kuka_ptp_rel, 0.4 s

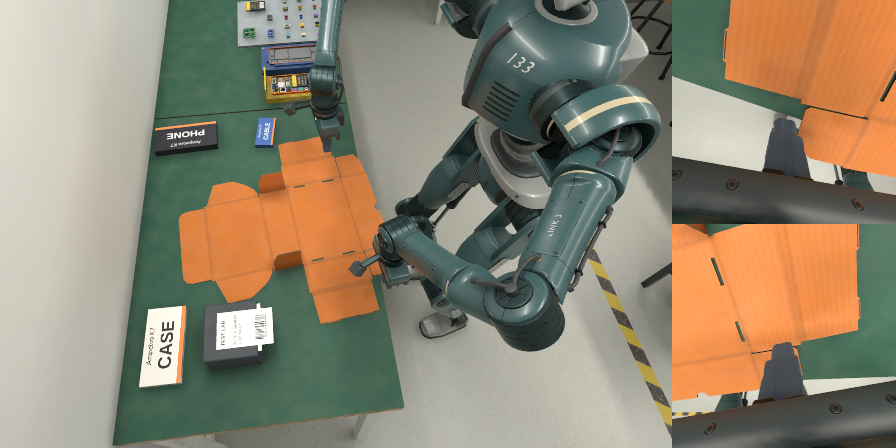R joints 95 41 -125 109 -95 56 -113, 405 -177 66, -1 6 -100, 1 -100 -6, 0. L joints 88 46 -126 116 -110 57 -103, 353 202 21, 0 -1 -100, 1 -100 1, 0. Torso joints 443. Base. Camera 566 576 952, -12 -50 -86, -97 24 0

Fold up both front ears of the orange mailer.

R: PTP_REL {A1 -8.40, A2 4.43, A3 -0.50, A4 4.49, A5 -13.72, A6 -0.05, A7 6.62}
L: PTP_REL {A1 -0.93, A2 -0.69, A3 -0.44, A4 -1.09, A5 -0.50, A6 -0.64, A7 -0.29}
